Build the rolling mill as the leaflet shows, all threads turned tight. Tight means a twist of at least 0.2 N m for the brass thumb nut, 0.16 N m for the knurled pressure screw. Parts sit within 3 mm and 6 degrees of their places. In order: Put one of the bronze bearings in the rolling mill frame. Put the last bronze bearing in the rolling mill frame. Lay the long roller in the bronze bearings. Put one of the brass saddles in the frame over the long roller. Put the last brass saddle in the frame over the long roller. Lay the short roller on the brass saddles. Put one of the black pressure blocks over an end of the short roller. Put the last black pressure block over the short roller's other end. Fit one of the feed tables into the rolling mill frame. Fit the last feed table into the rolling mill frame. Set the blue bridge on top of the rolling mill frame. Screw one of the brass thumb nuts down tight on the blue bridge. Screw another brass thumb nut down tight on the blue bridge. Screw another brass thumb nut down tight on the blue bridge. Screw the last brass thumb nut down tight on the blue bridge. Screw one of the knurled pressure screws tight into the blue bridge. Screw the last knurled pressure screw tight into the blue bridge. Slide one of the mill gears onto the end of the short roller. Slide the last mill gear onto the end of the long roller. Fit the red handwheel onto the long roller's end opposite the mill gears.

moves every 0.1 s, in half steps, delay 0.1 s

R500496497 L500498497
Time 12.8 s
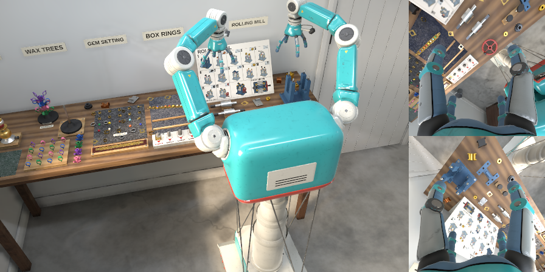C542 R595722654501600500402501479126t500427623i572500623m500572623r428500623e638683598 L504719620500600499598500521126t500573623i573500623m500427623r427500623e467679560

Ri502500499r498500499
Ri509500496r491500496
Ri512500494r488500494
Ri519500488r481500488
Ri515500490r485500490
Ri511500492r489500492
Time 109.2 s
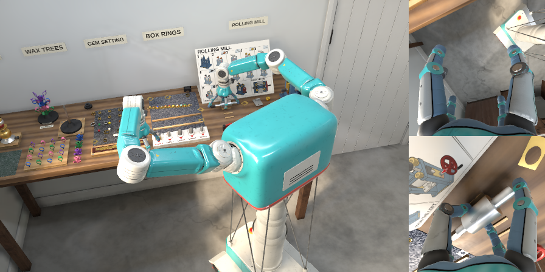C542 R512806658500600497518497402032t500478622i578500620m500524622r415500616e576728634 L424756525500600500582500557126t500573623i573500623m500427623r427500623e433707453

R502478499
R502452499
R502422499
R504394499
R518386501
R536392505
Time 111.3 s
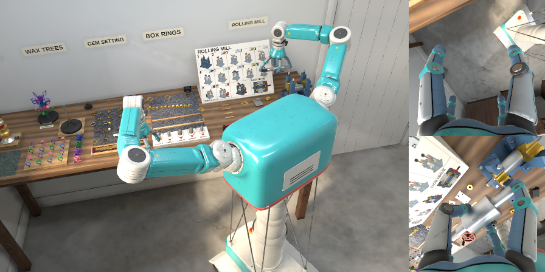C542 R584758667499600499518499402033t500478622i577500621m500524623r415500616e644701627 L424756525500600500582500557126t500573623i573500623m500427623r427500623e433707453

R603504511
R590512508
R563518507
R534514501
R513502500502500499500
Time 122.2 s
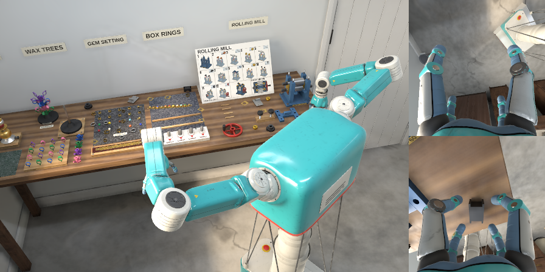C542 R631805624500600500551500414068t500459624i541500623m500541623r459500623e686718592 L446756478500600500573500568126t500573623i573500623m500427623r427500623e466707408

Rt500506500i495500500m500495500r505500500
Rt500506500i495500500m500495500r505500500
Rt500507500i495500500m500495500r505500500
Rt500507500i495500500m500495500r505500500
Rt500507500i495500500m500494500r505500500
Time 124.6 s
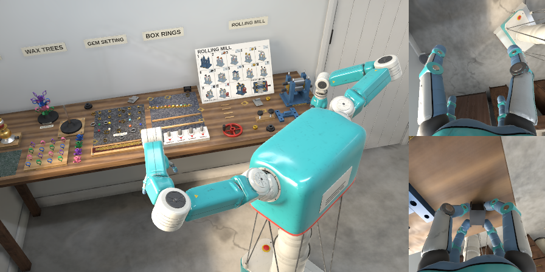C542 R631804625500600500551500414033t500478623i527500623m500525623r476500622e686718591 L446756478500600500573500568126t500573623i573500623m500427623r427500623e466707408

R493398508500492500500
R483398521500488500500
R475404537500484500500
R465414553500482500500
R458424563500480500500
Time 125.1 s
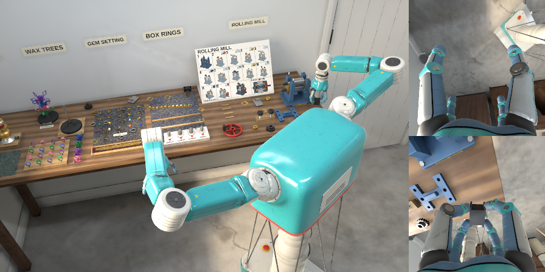C542 R628780629500600500558500418033t500478623i527500623m500525623r476500622e688718589 L446756478500600500573500568126t500573623i573500623m500427623r427500623e466707409

R451436571500478500500
R449448578500476500500
R447458582500478500500
R447466585500478500500t500518491i476499489m501477489r521499490
R445474586500480500500i476499489m501477489r521499490
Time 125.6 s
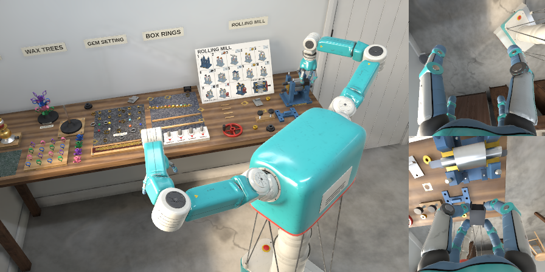C542 R615764649500600500573500432033t500478623i527500623m500525623r476500622e671710604 L446756478500600500573500568126t500573623i573500623m500427623r427500623e466707408

R447486582503484500500i476499489m501477489r521499490
R459502565503488500500i476499489m501476489r521499490
R473512544503492500500i476499489m501476489r521499490
R487508523i476499489m501477489r521499490
Ri476499489m502477489r521499491
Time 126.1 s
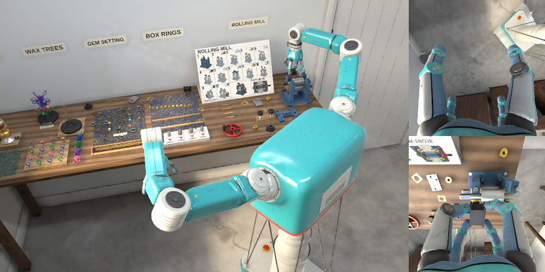C542 R603762668500600500582500443033t500478623i527500623m500525623r476500622e651709614 L446756478500600500573500568126t500573623i573500623m500427623r427500623e466707408

R502496499i476499489m502477489r521499491
R503496498500500500500i476499489m502477489r521499491
Ri476499489m502477489r521499490
Ri476499489m502477489r521499490
Ri476499489m502477489r521499490
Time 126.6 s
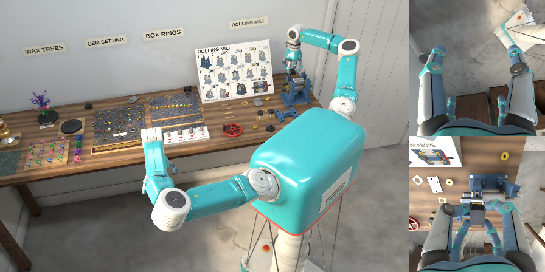C542 R602763669500600500582500443033t500478623i527500623m500525623r476500622e650710615 L446756478500600500573500568126t500573623i573500623m500427623r427500623e466707408

Ri476499489m502477489r521499490
Ri476499489m502477489r521499490
Ri476499489m502477489r521499490
R500506497500498500500i476498489m502477489r521498490
R500522497501494502500i476498489m502477489r521498490e502498499
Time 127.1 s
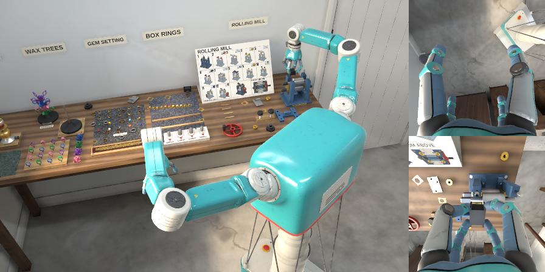C542 R602763669500600500582500443033t500478623i527500623m500525623r476500622e650710615 L446756478500600500573500568126t500573623i573500623m500427623r427500623e466707409

R500532497501494502500i476498489m502477489r521498490e504502499
R500530497i476498489m502477489r521498490
R500528497i476498489m502477489r521498490
R500524500i476498489m502477489r521498490
R499522498i476498489m502477489r521498490
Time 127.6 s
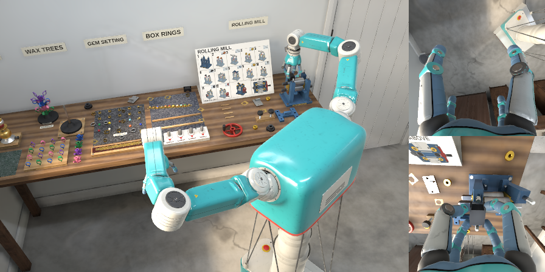C542 R602771669500600500584501446033t500478623i527500623m500525623r476500622e650711615 L446756478500600500573500568126t500573623i573500623m500427623r427500623e466707408

R500522497i476498489m502477489r521498490
R500518497i476498489m502476489r521498490
Ri476498489m502477489r521498490
Ri476498489m503476489r521498490
Ri476498489m503477489r521498490
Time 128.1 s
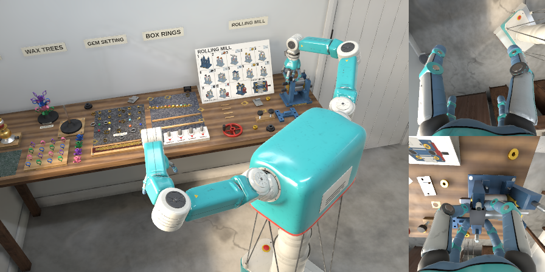C542 R602776669500600501584501446033t500478623i527500623m500525623r476500622e650712615 L446756478500600500573500568126t500573623i573500623m500427623r427500623e466707408

Ri476498489m503477489r521498490
R500500500t500516492i479498491m502480491r518498492
R500502500t500507497i491499497m501491497r508499497
Rt500499500i501500500m500501500r499500500
Rt500498500i502500500m500502500r498500500
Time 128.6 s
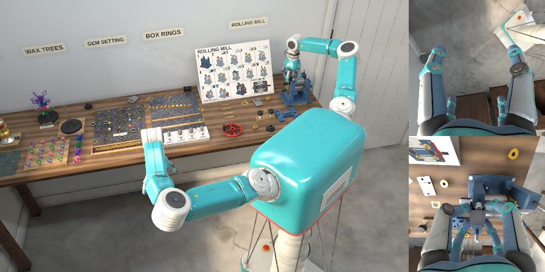C542 R602776669500600501584500446034t500478623i527500623m500525623r476500622e650712615 L446756478500600500573500568126t500573623i573500623m500427623r427500623e466707408

R500502500t500497500i502500500m500502500r497500500
Rt500496500i503500500m500503500r497500500
R502498499t500490500i507500500m500508500r491500500
R502472499t500492500i508500500m500508500r493500500
R502440499i504500500m500506500r496500500
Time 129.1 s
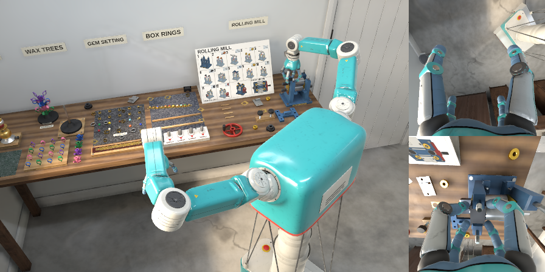C542 R602776669500600500584500446046t500471624i532500623m500531623r471500623e650713615 L446756478500600500573500568126t500573623i573500623m500427623r427500623e466707408

R499414488500490500500i499500500m500501500r499500500
R495408471500478500500m500498500
R488434439500458500500m500498500
R480476409500442500500
R479514398499434498500
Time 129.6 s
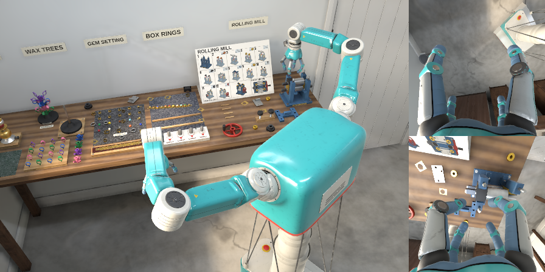C542 R600758662500600501592501461055t500466623i535500623m500534623r467500623e654708612 L446756478500600500573500568126t500573623i573500623m500427623r427500623e466707409

R481536401499436498500
R485546425498450501500
R492546453498466501500e509502495
R497532477498482501500
hold
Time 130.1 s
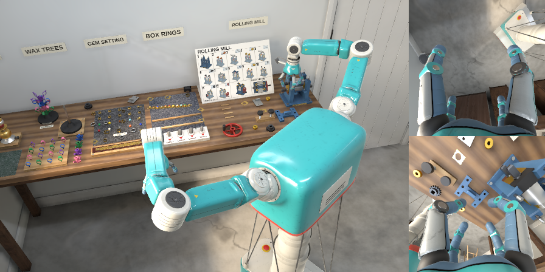C542 R596767640500600500599500510054t500466623i534500623m500534623r467500623e661709609 L446756478500600500573500568126t500573623i573500623m500427623r427500623e466707409

R502500499
hold
hold
hold
B502500502
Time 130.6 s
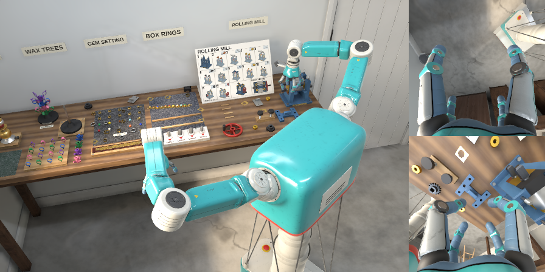C542 R595769639500600500599500513054t500466623i534500623m500534623r467500623e661709609 L446756478500600500573500568126t500573623i573500623m500427623r427500623e466707409

B509500509
B520500522
R494500502 B532501536
R492500503 L496502501 B543501548
B552502557
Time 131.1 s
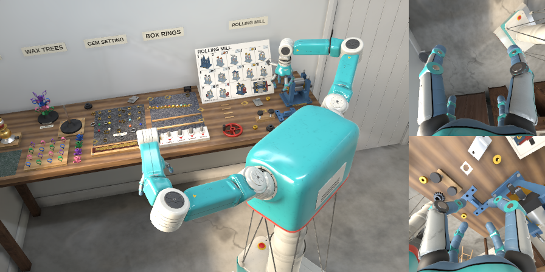C542 R582769645499600500598501518054t500466623i534500623m500534623r467500623e649709619 L441756477500600500570500572126t500573623i573500623m500427623r427500623e464707408

L499498498 B559504563
R496498501 B563505566
B564506565
B564507559
R502498499 B560508549
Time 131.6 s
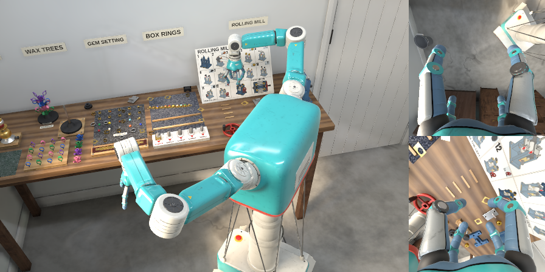C542 R519769662500600500591500542054t500466623i534500623m500534623r467500623e591709653 L425756463500600500549500587126t500573623i573500623m500427623r427500623e465707403

B554509537
B546510526
L503496500 B536511514
R507496499 L504496502 B525512502
B512513490
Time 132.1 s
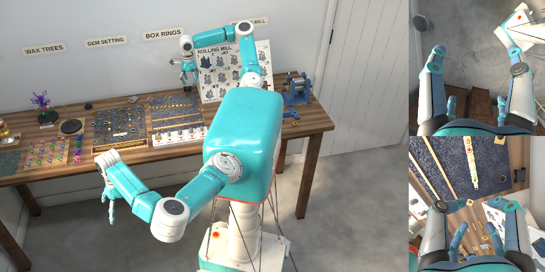C542 R464769665500600500580500560054t500466623i534500623m500534623r467500623e537709671 L414756451500600500530500595126t500573623i573500623m500427623r427500623e466707400

hold
hold
hold
hold
hold
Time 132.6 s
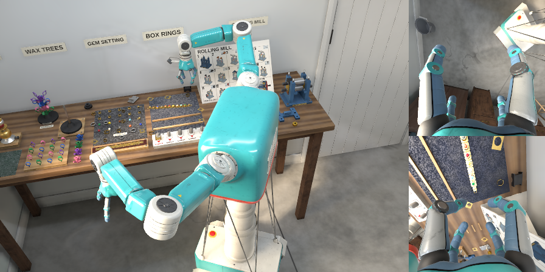C542 R464769667500600500581501559054t500466623i534500623m500534623r467500623e536709672 L410756454500600500532500595126t500573623i573500623m500427623r427500623e460707402

hold
hold
hold
hold
R492506516503488500500t500502500i498500500m500499500r501500500 B500500500
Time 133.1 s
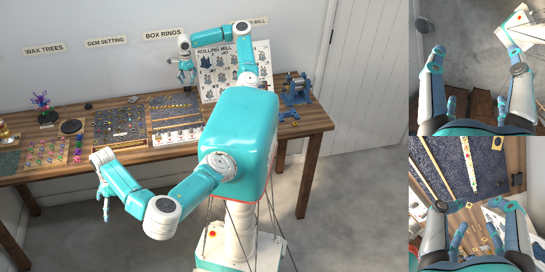C542 R464769667500600500581500558054t500466623i534500623m500534623r467500623e536709672 L410756454500600500532500595126t500573623i573500623m500427623r427500623e460707402

R483514531506472501500t500505499i494500499m500495499r505500499
R473534546507452499500t500516495i479500493m500479494r521500494
R472550555512436499500t500504499i495500499m500495499r505500499
R474558558513428497500t500512496i483500494m500483494r517500494
R473562556515424496500t500493502i509500503m500508503r491500503
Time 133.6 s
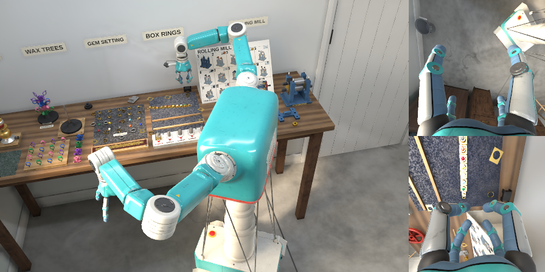C542 R459776677500600505558496582032t500477621i521500620m500522620r479500620e530711672 L409756455500600500532500595126t500573623i573500623m500427623r427500623e459707403

R475562555514424495500t500493502
R479560554512432493500e464520500
R489548544511450494500
R495534529508470497500
R499518516503486498500
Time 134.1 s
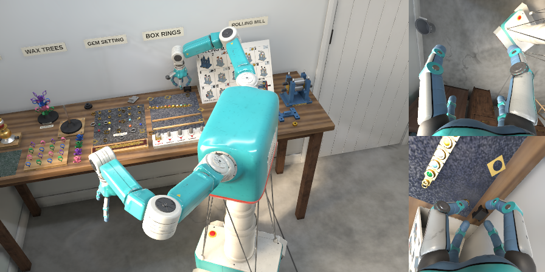C542 R453792691499599516499484599045t500470623i529500623m500529623r471500623e522717673 L409756454500600500532500595126t500573623i573500623m500427623r427500623e460707402

Rm500501500
hold
hold
hold
Rt500489500m500491500
Rt500470500m500490502
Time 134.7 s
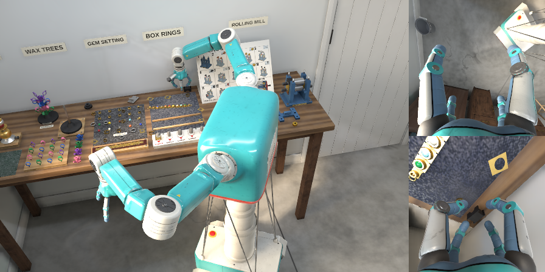C542 R453795693499598517493483598047t500470623i530500623m500530623r470500623e521718673 L409756454500600500532500595126t500573623i573500623m500427623r427500623e460707402

Rt500474500m500479491
Rt500472496m500479490
Rt500472491m500479489
Rt500476492m500482487
Rt500483493m500483485
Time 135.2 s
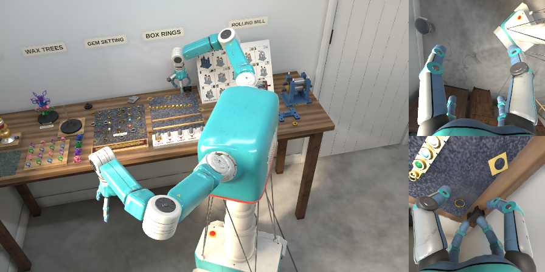C542 R453795693499598517493483598061t500432620i530500623m500506615r470500623e521718673 L409756454500600500532500595126t500573623i573500623m500427623r427500623e460707402

Rt500489495m500485484
Rt500490495m500487483
Rt500491495m500490484
Rt500491494m500494486
Rt500491494m500498489
